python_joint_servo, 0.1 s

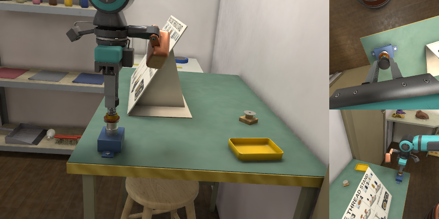R joints 0 5 99 0 76 -2, 700 0 114, 0 0 -100, -3 100 0, 29. Camera 832 -602 335, -2 93 -36, 100 5 7
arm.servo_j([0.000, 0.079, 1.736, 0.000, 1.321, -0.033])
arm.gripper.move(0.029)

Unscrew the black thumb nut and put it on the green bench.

arm.servo_j([0.001, 0.079, 1.734, 0.001, 1.324, -0.610])
arm.gripper.move(0.002)
